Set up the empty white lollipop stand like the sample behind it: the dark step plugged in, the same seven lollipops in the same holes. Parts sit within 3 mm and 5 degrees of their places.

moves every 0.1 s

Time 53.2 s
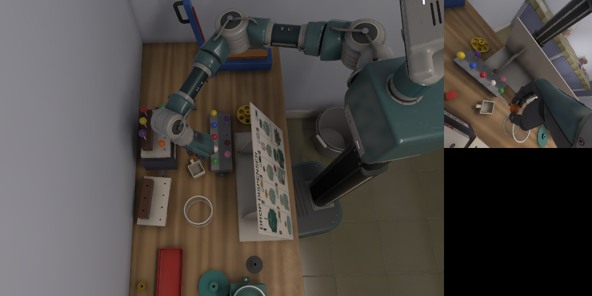C570 R482761339482597482598520507016t515527625i524559626m506559625r490542558l479541553e511698408

R465490454508502503500l500500499
R464493455505504505500i498494498
R465497457502508508500t502510498i498493498m500498499r500500499
R466501460499511510500r500501499
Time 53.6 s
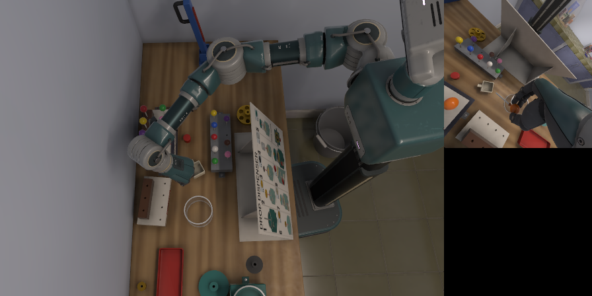C570 R465758318475596492597525501016t515528625i524559626m506559625r490542557l478541552e506694381

R470505466495513511500r500501499l500500499
R474508472493513512500i499492497r500501499
R479510479491514512500
R483511483490514512500
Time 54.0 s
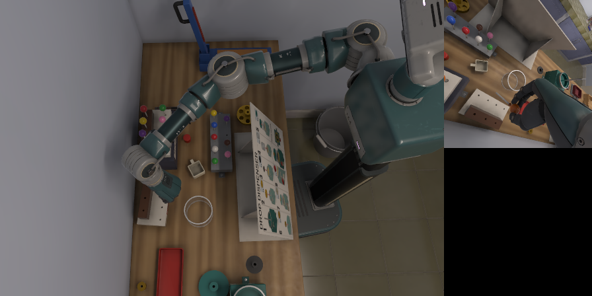C570 R454761307459591490590538480016t515528625i524558626m506559625r490543556l478541551e507695371

R486512486490514512500
R488513488490514511500
R490513490489514510500
R491514491488513510500
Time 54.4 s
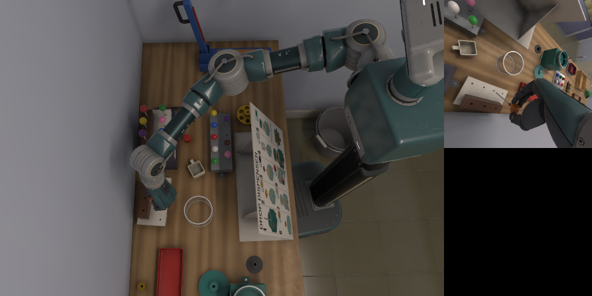C570 R448766303445582488578546457016t515528625i524558626m506559625r490543556l478541551e507699375

R493515493489513510500
R494515494489514510500
R496515495488514510500
R497515496488514510500
